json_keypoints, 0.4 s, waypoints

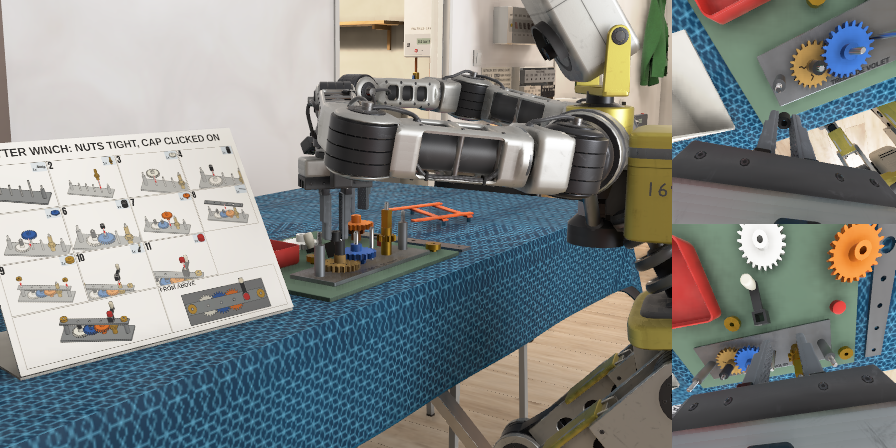R 473 -48 105, 0 0 -100, -22 -97 0, 34. L 421 167 97, 0 0 -100, -76 -64 0, 17. Base. Camera -129 1415 367, 40 -90 -19, -92 -40 0
{"right": {"points": [473.0, -47.9, 225.4, 479.0, -21.9, 105.4, 466.9, -74.3, 105.4]}, "left": {"points": [420.8, 166.8, 217.0, 407.3, 155.2, 96.9, 435.4, 178.9, 97.1]}, "base": [0.0, 0.0, 0.000]}

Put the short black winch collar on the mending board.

{"right": {"points": [439.7, 35.0, 222.5, 444.7, 60.8, 102.3, 432.4, 8.4, 102.6]}, "left": {"points": [417.1, 201.3, 156.5, 408.5, 198.8, 36.5, 427.6, 205.0, 36.6]}, "base": [-0.6, 0.1, 0.000]}
